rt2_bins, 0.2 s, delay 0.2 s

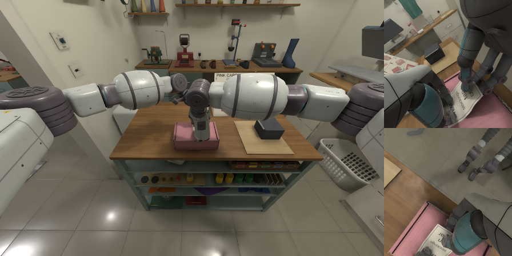R 724 -46 929, 71 3 -71, -71 -5 -71, 0, tips 21 46 153, 29 67 153, 6 67 154. L 802 -39 915, 0 1 -100, -2 100 1, 18, tips 22 -38 153, 30 -77 154, 6 -77 154. Base. Head 0 40. Camera 230 0 1364, 77 0 -64, 0 -100 0

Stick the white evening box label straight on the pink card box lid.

0 128 128 128 128 128 128 196 128 127 128 129 133 128 128 134 128 128 128 128 128 128 128 215 128 128 128 128 128 128 128 128 128 128 128 128 128 128
